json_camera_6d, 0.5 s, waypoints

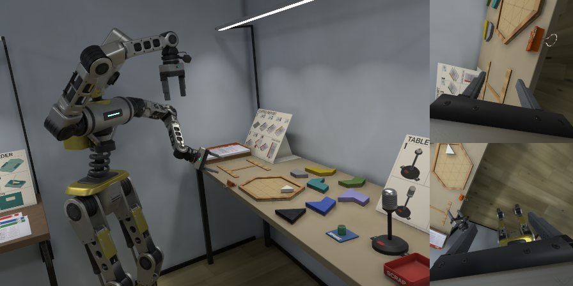R -153 -187 1420, 11 97 22, -41 24 -88, 110. L 20 111 1867, 93 33 18, -34 94 4, 66. Base. Camera 599, -11 -97 -22
{"right": {"position": [-0.153, -0.187, 1.420], "rotation": [0.904, -0.008, -0.427, -0.413, 0.242, -0.878], "gripper": 0.110}, "left": {"position": [0.020, 0.111, 1.867], "rotation": [0.153, 0.096, -0.984, -0.338, 0.940, 0.039], "gripper": 0.066}, "base": [0.000, 0.000, 0.000]}

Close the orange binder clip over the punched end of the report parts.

{"right": {"position": [-0.154, -0.187, 1.420], "rotation": [0.904, -0.008, -0.427, -0.413, 0.242, -0.878], "gripper": 0.110}, "left": {"position": [-0.015, 0.155, 1.780], "rotation": [0.352, 0.079, -0.933, -0.162, 0.986, 0.023], "gripper": 0.066}, "base": [0.000, 0.000, 0.000]}
